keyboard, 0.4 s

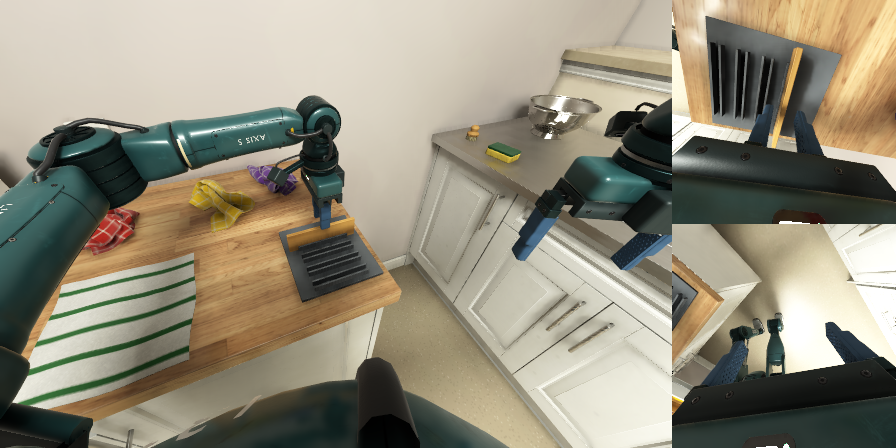R 300 238 208, 1 100 0, 99 -1 -13, 110. L -31 353 412, -1 100 0, -38 -1 92, 30. Base. Head 8 42. Camera 587, 0 67 74, 100 0 0

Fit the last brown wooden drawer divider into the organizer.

L> d1 f32 x3
